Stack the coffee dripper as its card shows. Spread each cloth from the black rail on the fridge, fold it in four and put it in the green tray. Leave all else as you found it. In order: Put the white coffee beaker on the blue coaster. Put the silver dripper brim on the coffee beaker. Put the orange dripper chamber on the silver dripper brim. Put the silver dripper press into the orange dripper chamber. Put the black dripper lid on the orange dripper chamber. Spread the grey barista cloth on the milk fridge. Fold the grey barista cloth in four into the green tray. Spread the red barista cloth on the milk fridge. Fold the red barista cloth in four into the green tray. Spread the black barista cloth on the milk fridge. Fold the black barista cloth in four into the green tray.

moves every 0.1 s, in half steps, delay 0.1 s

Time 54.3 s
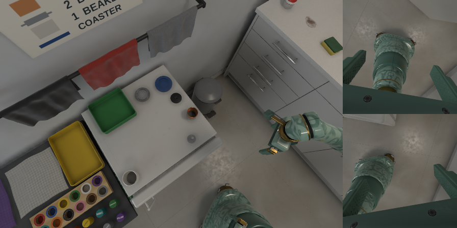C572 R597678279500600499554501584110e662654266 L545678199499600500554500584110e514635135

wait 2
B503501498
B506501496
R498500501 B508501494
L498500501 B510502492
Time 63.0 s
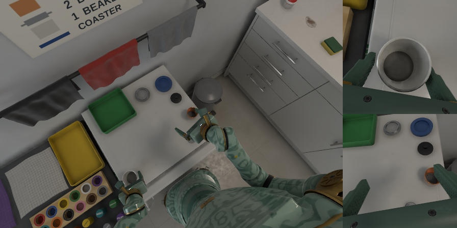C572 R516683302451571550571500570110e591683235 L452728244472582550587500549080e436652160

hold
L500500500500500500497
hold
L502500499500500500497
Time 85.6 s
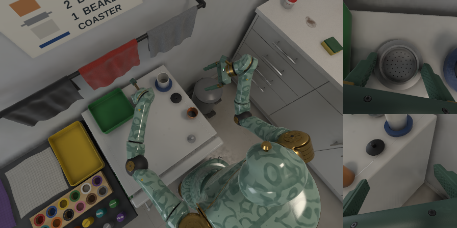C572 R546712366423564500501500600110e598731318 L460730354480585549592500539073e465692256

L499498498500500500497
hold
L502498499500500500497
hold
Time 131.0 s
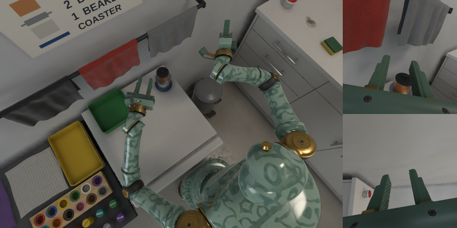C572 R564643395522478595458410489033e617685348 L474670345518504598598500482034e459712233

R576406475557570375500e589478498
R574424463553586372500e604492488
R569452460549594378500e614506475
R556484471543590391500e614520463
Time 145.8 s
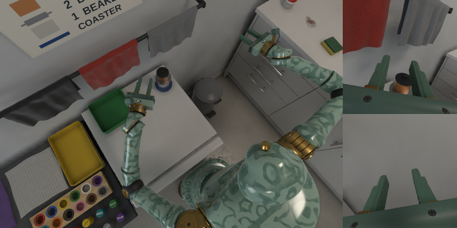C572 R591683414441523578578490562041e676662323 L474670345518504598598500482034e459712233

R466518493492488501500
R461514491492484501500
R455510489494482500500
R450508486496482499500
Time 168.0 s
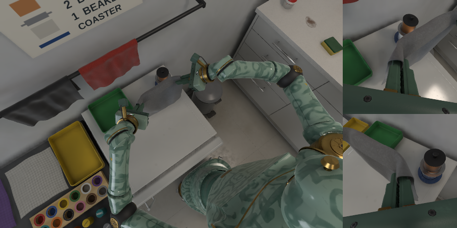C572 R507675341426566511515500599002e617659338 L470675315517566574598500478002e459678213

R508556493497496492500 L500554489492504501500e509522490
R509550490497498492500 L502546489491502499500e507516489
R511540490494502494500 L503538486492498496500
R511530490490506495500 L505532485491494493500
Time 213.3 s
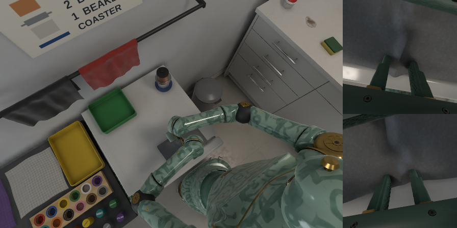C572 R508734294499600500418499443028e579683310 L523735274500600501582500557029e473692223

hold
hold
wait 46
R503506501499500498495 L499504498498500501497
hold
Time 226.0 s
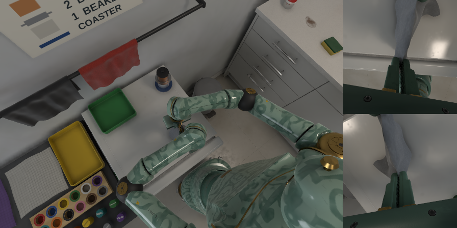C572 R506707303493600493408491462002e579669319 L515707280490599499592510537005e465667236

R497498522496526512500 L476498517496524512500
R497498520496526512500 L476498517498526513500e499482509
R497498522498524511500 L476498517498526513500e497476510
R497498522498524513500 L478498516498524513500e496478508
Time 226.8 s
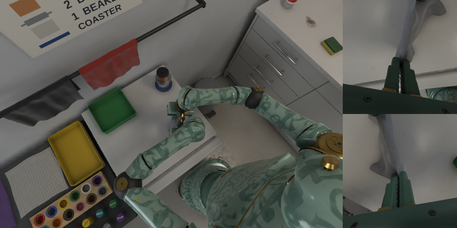C572 R504706312472596496404472500002e589674323 L504706288471596504596529499005e464660240

R499496520500524513500 L475496520502524512500
R498496518502524512500 L478496521504526511500e498504494
R498496518502526512500 L478496521502526512500e497498497
R499492520503526514500 L477492523502526512500e498504494
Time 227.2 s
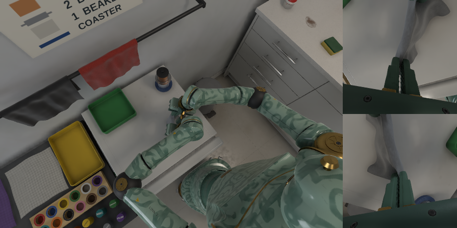C572 R503705317463593503409463518002e592677324 L498705292464593512591538481005e464660239

R499490520505526513500 L477490525504526511500
R499490520504526511500 L479490525506524511500
R498490518503524509500 L477490525506524511500
R498488518506524511500 L478488527506526511500
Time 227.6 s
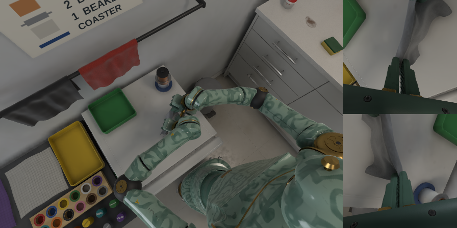C572 R503703321456589513418455534002e595678324 L493703298460589522582546466005e464664237

R498488518506526511500 L478488527506526511500
R497488516506526511500 L480488526506526511500
R497488516508526510500e497510492 L481490528508526510500
R499488515508526510500 L481490528508526510500
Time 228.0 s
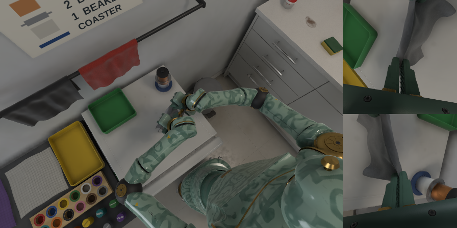C572 R502701325453584526430446547002e595679323 L488701305459585533570553452005e464669234

R497488514507526508500 L481488528508526510500e500522483
R497488514507526508500 L481488530510526509500e501526480
R497488514510524509500 L481490528509526507500e499520479
R498490511509522507500 L484490525509524507500
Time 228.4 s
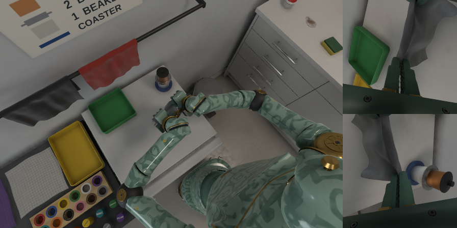C572 R501698329454579540444439556002e593680322 L484699311461580546556560443005e464674230

R498490511506522506500 L485490524509520507500
R497492510506518504500 L489492521506518504500
R496494508506514504500 L492494518505516502500
R498494505506510504500 L494494513505512502500
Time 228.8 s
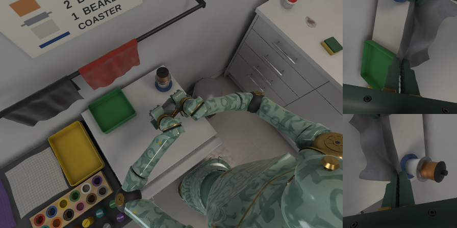C572 R500697331457576549454435560002e590680320 L481697316465576555545565439005e462673227

R501496504505508502500 L495496508505508502500
hold
L500498500
hold
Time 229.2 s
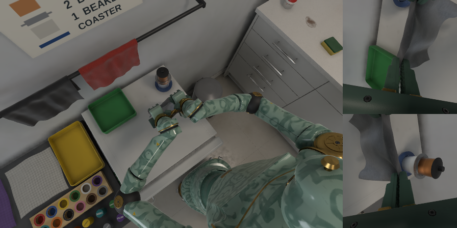C572 R501696331458574552457433560002e590680320 L480696317466574558542567439005e462673226

hold
hold
hold
hold
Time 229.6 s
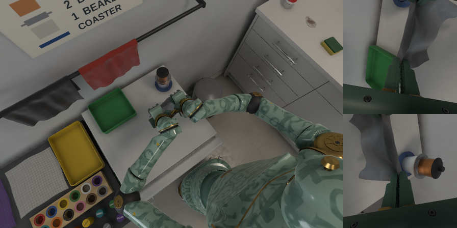C572 R501696331458574552457433560002e590680320 L480696317466574558542567439005e462673226

hold
hold
hold
hold
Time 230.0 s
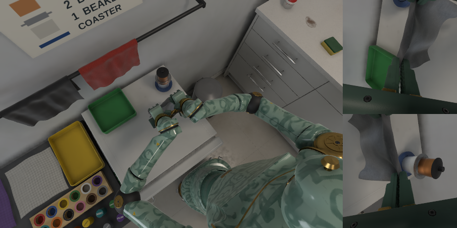C572 R501696331458574552457433560002e590680320 L480696317466574558542567439005e462673226

hold
B500505500
B500513500
B499522500
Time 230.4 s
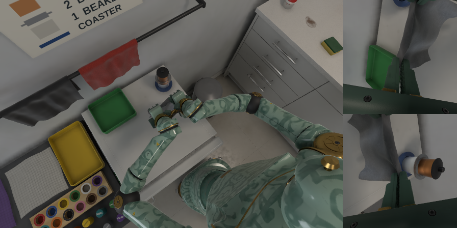C572 R499696330458574552457433561002e588680318 L479696316466574558542567439005e460673225

B499530500
R497498497 B499537500
B499544501
B498548501
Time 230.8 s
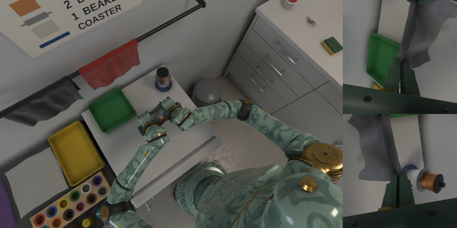C572 R485696321458574552457433560002e574680309 L465696307466574558542567439005e447673215

B498552500
B499553500
B499553501
B498552501
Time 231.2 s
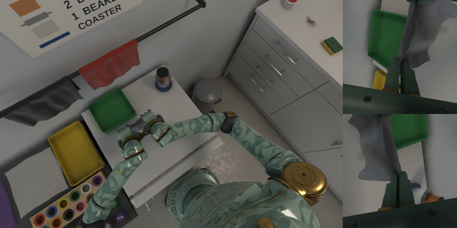C572 R466696306458574552457433560002e555680295 L446696292466574558542567439005e428673201

B498548500
B499542500
B499537500
B499529500
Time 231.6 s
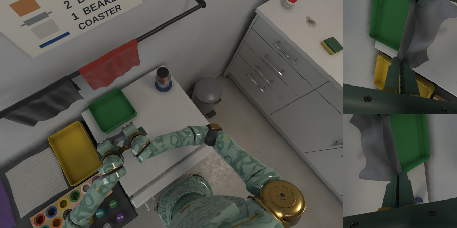C572 R450696295458574552457433560002e540680283 L430696281466574558542567439005e412673189

B500521500
B500511501
hold
hold
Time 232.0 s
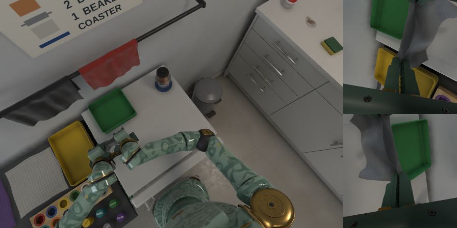C572 R445696291458574552457433560002e535680280 L425696277466574558543567439005e407673186

hold
hold
hold
hold
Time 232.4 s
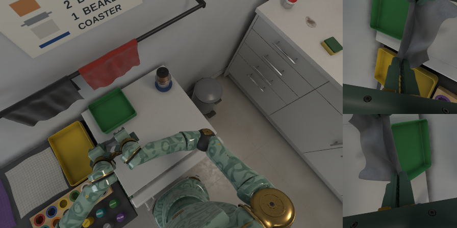C572 R445696291458574552457433560002e535680280 L425696277466574558543567439005e408673186

hold
hold
hold
hold
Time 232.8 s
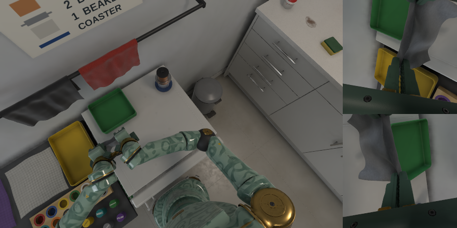C572 R446696291458574552457433560002e535680280 L426696277466574558542567439005e408673186

hold
hold
hold
R500496500e496506501 L502496499e497504503
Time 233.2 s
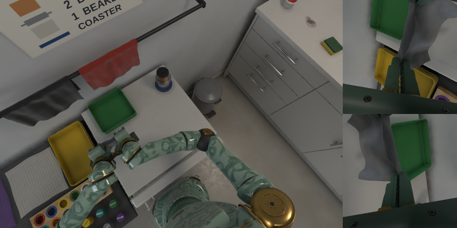C572 R446696291458574552457433560002e535680280 L426696277466574558542567439005e408673186

Re495512504 Le496508506
Re491516505 Le495512508
Re489518506 Le493514509
Re488522507 Le491516512
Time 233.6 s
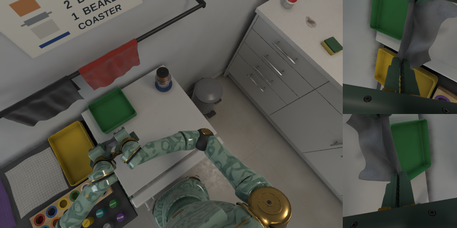C572 R446696291458574552457433560002e533684281 L426696277466574558542567439005e406676188

Re486526507 Le490518514
Re481530507 L500496500e489520517
Re479530508 Le488520519
R500496500e477530508 Le488520519
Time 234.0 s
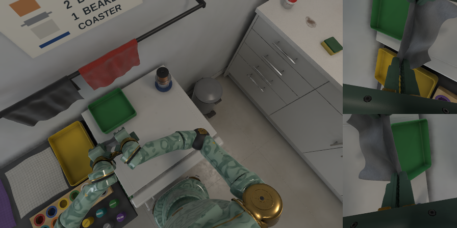C572 R446696291458574552457433560002e530690283 L426696277466574558542567439005e404680191

Re477530506 Le488518519
Re477528506 Le488516519
Re477526508 Le488514519
Re476526509 Le488514519
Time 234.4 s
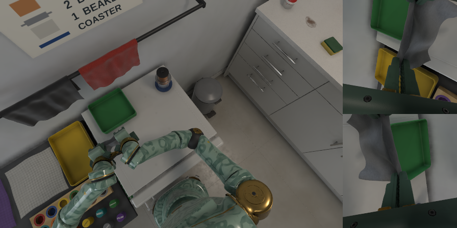C572 R446696291458574552457433560002e525697284 L426696277466574558542567439005e401684195

Re476524509 L500500500e488512519
Re479520512 Le487510517
Re483512512 Le488506515
R500498500e488506515 L499500498e491504512
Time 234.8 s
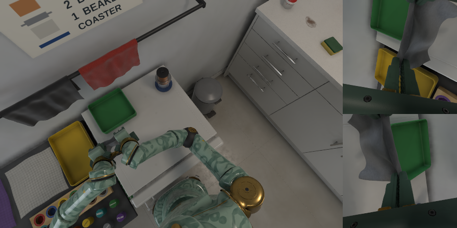C572 R446696291458574552457433560002e520701287 L426696277466574558542567439005e399686199

R499500498e492502513 Le493504509
Re496500512
R500500500 L502500499
hold
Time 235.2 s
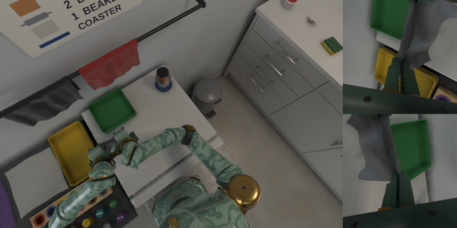C572 R446696292458574552457433560002e519701289 L425696277466574558543567439005e397687201

hold
hold
hold
L500500500
hold
